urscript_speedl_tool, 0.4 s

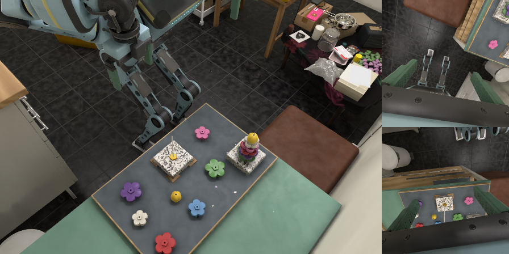R -142 560 557, 0 100 0, 61 0 79, 110. L 170 490 767, 0 100 0, -61 0 -80, 110. Base. Camera 835, 2 83 56, 100 -2 0

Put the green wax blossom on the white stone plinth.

speedl(in_tool([0.000, 0.000, 0.000, 0.00, 0.00, 0.00]), a=5) # right
rq_move(0) # right
speedl(in_tool([0.000, 0.000, 0.000, 0.00, 0.00, 0.00]), a=5) # left
rq_move(0) # left
set_base([-0.091, -0.140, 0.385])
